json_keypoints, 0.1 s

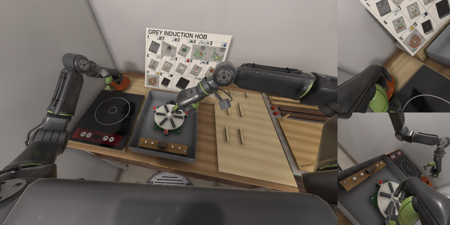R 384 -51 133, 1 0 -100, -8 100 0, 12, tips 18 28 107, 17 66 108, 6 44 73, -10 40 65, -22 39 59. L 566 313 115, 2 -1 -100, -93 36 -2, 28, tips 16 -17 107, 16 -76 108, 6 -44 74, -10 -40 66, -22 -39 59. Base. Head 3 55. Camera 96 5 547, 57 3 -82, 5 -100 0
{"right": {"points": [382.4, -51.3, 252.7, 385.0, -67.5, 132.8, 382.3, -35.5, 132.7], "thumb": [17.6, 27.7, 106.6], "index": [17.3, 66.2, 108.2], "middle": [6.4, 43.5, 73.5], "ring": [-9.6, 40.4, 64.8], "little": [-21.5, 38.9, 58.8]}, "left": {"points": [562.9, 313.2, 235.1, 543.3, 321.2, 114.6, 587.9, 303.8, 115.7], "thumb": [15.9, -17.3, 107.4], "index": [16.1, -76.4, 107.7], "middle": [6.1, -43.9, 74.0], "ring": [-10.3, -40.0, 65.7], "little": [-21.6, -38.7, 59.4]}, "base": [0.0, 0.0, 0.000], "head": [0.048, 0.957]}

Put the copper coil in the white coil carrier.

{"right": {"points": [383.0, -101.9, 262.8, 381.4, -118.1, 142.9, 386.8, -86.6, 142.8], "thumb": [17.7, 27.9, 106.6], "index": [17.0, 65.9, 108.1], "middle": [6.4, 43.7, 73.8], "ring": [-9.7, 40.0, 65.3], "little": [-21.4, 38.9, 59.2]}, "left": {"points": [602.0, 332.1, 232.9, 580.7, 337.2, 112.4, 628.8, 326.3, 113.5], "thumb": [15.6, -15.8, 108.1], "index": [15.9, -77.6, 107.4], "middle": [6.1, -43.5, 74.8], "ring": [-10.3, -40.1, 66.8], "little": [-20.7, -38.8, 59.5]}}
